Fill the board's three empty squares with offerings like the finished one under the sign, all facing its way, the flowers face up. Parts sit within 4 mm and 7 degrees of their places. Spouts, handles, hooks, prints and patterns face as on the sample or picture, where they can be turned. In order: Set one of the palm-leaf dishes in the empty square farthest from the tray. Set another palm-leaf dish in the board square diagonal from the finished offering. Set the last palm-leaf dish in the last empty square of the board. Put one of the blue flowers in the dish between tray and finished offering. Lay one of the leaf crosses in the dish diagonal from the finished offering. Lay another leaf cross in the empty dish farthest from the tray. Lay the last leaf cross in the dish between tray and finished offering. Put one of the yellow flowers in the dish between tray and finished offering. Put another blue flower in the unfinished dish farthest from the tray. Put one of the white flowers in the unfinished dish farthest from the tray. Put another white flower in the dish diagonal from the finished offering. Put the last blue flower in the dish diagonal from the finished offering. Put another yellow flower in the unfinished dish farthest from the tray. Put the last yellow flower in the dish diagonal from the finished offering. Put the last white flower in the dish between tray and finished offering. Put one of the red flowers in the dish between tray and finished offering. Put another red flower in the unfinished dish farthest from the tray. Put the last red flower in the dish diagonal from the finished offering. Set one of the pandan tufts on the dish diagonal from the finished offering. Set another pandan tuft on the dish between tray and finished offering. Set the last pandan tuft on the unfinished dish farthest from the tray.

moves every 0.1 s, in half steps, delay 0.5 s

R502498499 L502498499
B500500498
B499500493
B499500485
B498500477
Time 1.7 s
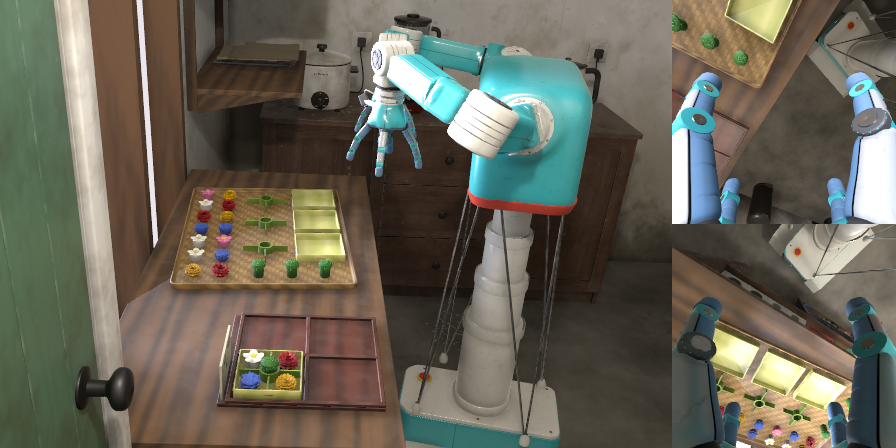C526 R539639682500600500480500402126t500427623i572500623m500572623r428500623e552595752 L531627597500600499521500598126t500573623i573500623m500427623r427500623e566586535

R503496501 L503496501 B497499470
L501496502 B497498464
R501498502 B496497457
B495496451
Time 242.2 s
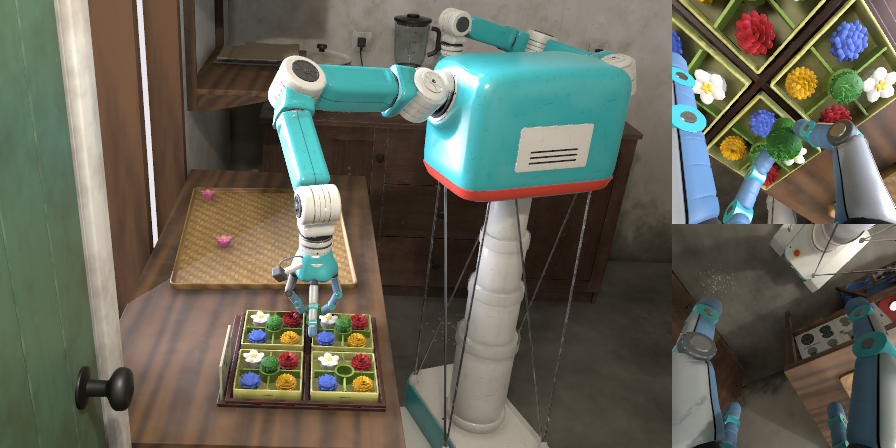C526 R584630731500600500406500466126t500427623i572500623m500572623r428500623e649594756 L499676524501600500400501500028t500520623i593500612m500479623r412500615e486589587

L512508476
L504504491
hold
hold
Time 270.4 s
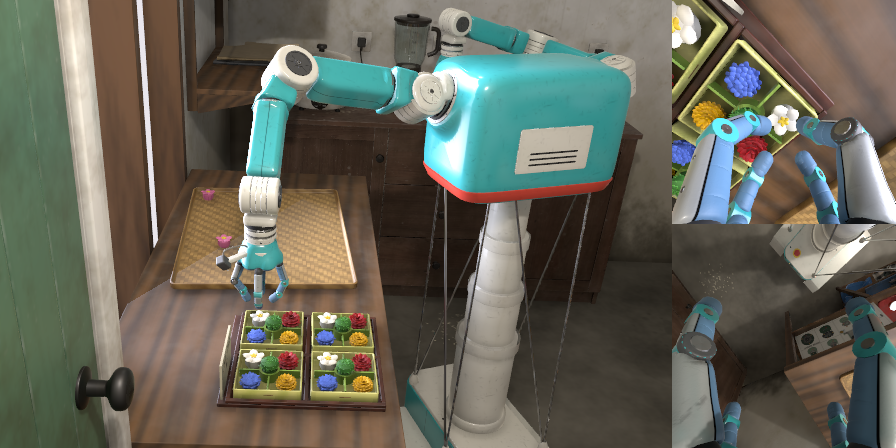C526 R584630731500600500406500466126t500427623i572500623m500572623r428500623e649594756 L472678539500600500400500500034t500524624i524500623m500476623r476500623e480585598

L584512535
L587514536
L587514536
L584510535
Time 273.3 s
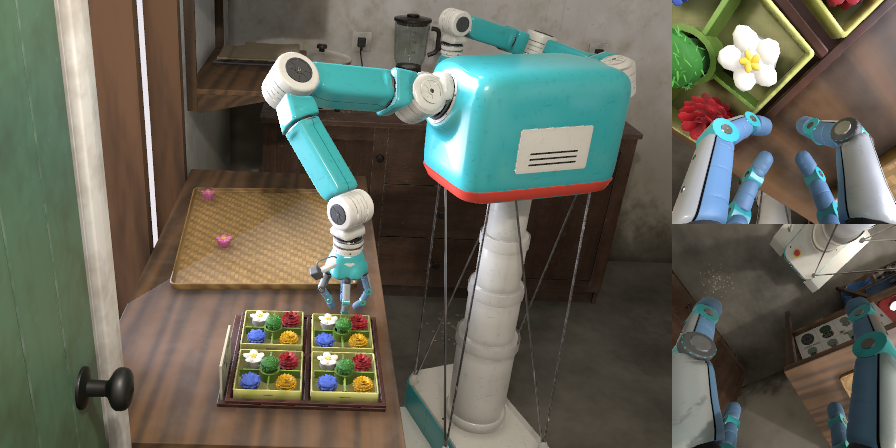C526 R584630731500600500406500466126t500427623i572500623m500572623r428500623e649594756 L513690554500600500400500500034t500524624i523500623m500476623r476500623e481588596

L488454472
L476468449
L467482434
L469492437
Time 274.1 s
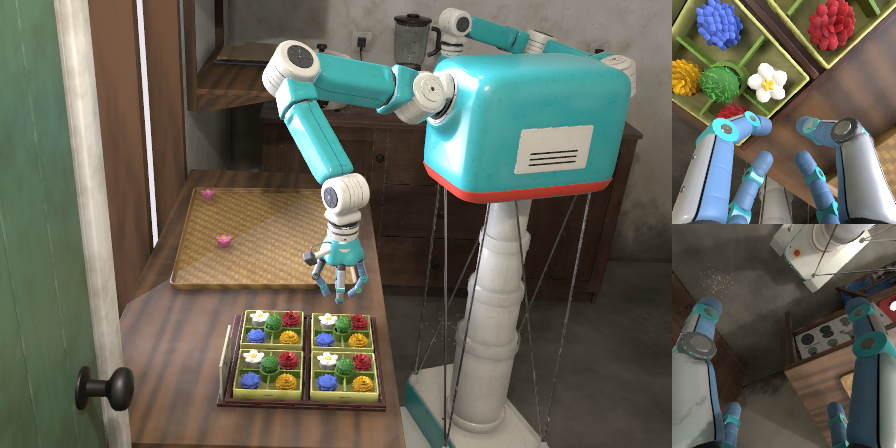C526 R584630731500600500406500466126t500427623i572500623m500572623r428500623e649594756 L509679547500600500400500500034t500524624i524500623m500476623r476500623e481583598

hold
L501510497
L501520497
L501528497
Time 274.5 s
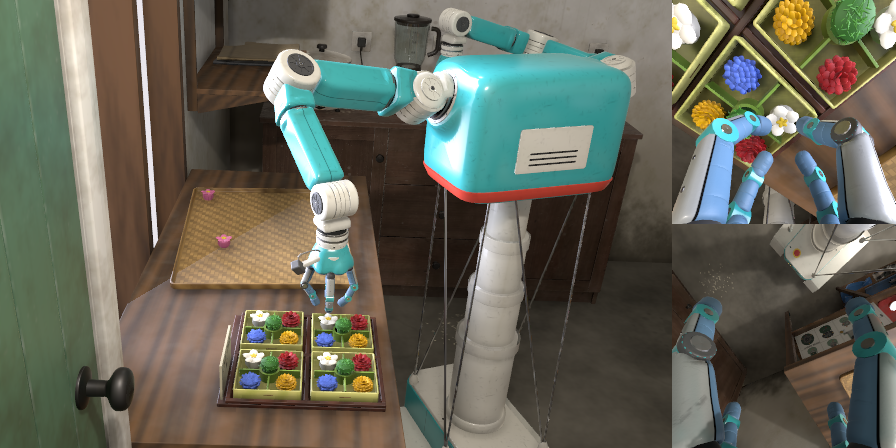C526 R584630731500600500406500466126t500427623i572500623m500572623r428500623e649594756 L505679539501600500400501500034t500524624i524500623m500476623r476500623e482586595

L499532498
L500528500
L500518500e498520496
L498508501
L496502502
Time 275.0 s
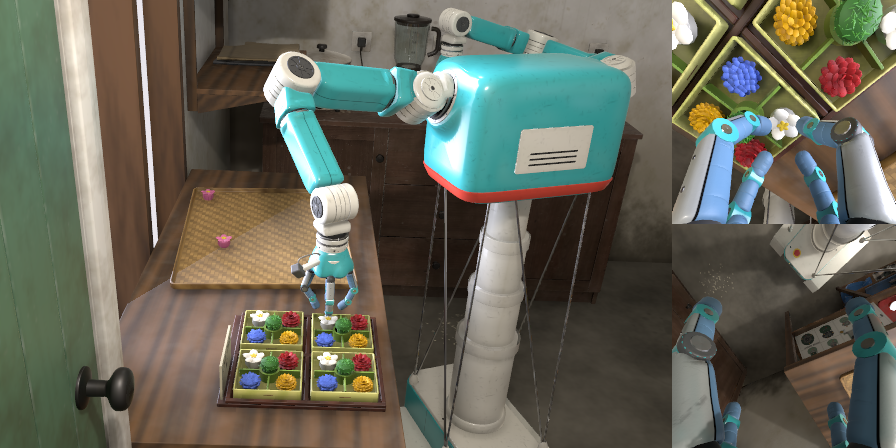C526 R584630731500600500406500466126t500427623i572500623m500572623r428500623e649594756 L505681539500600500400500500034t500524624i524500623m500476623r476500623e482588594

L496498502
L495498503
L494498501
L496498500
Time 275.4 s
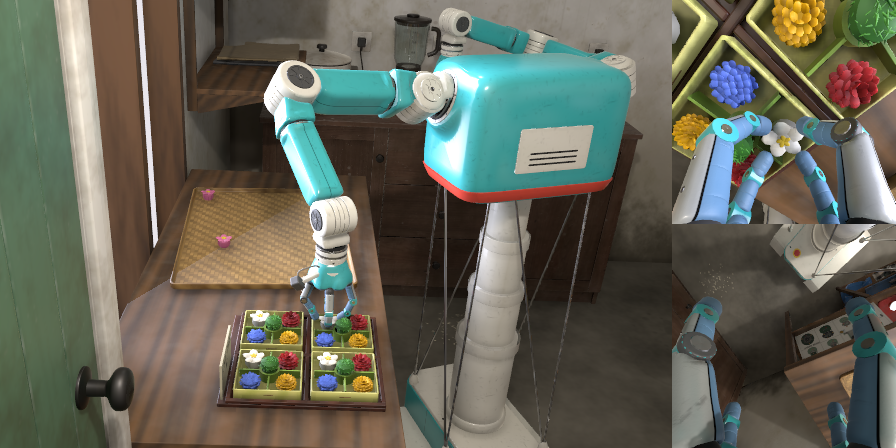C526 R584630731500600500406500466126t500427623i572500623m500572623r428500623e649594756 L505687538500600500400500500034t500524624i524500623m500476623r476500623e482592592

L498494501
L502486499t500501500
L504474498
L503466496
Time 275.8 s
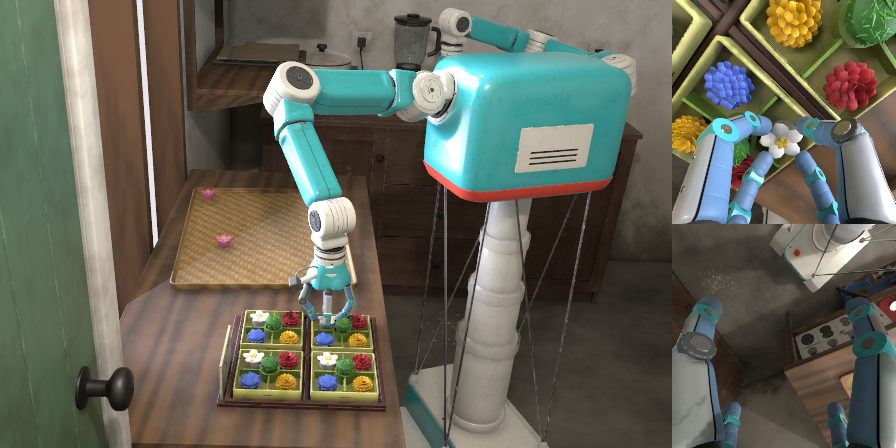C526 R584630731500600500406500466126t500427623i572500623m500572623r428500623e649594756 L504687539500600500400500500034t500524624i524500623m500476623r476500623e482592593

L508462489
L518462482
L526474473
L532488465
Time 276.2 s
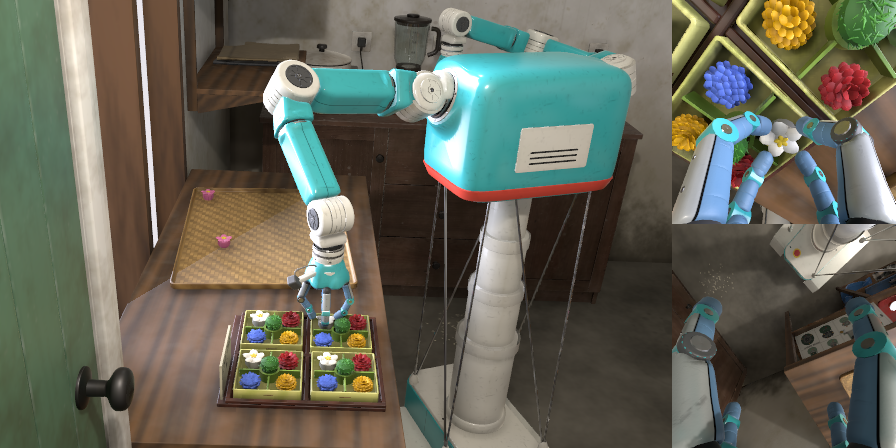C526 R584630731500600500406500466126t500427623i572500623m500572623r428500623e649594756 L504686539500600500400500500034t500524623i524500623m500476623r476500623e482591593

L529498469
L522502477
L511500487
hold
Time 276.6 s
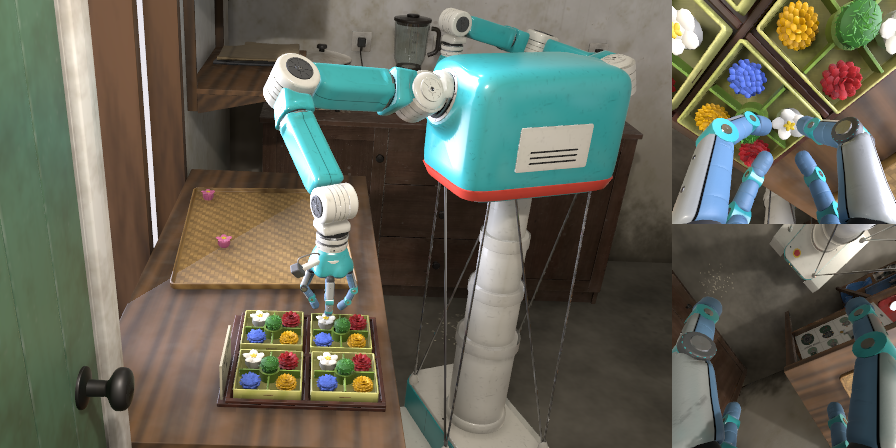C526 R584630731500600500406500466126t500427623i572500623m500572623r428500623e649594756 L506679537500600500400500500035t500524623i524500623m500476623r476500623e482588594

hold
L500500500
hold
hold
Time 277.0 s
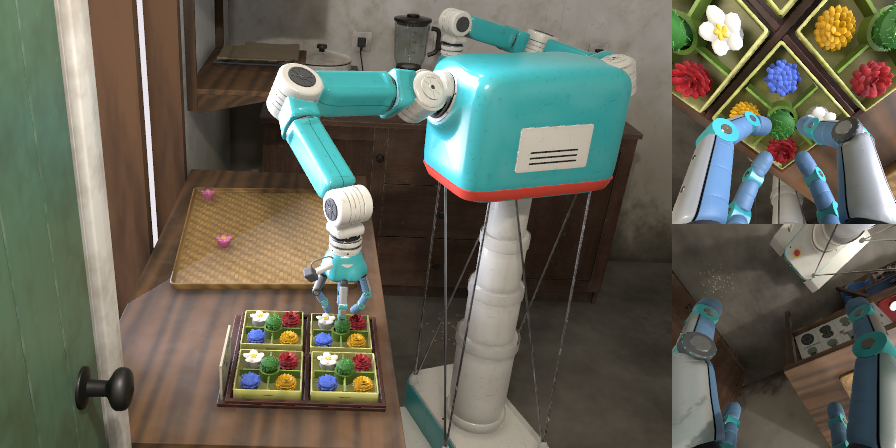C526 R584630731500600500406500466126t500427623i572500623m500572623r428500623e649594756 L512678531501600500400501500035t500524623i524500623m500476623r476500623e484592589

hold
L498500501
hold
L500498500
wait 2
L500506500t500504500i505500500m500495500r495500500
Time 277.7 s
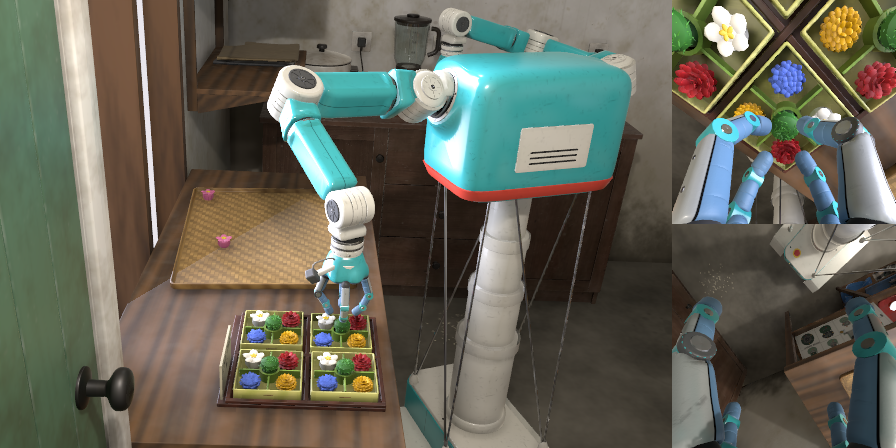C526 R584630731500600500406500466126t500427623i572500623m500572623r428500623e649594756 L512678530500600500400500500035t500524623i524500623m500476623r476500623e484592589

L501516502
L501524502i504500500m500496500r496500500
L500528500
L500524500
L500518500
L500508500
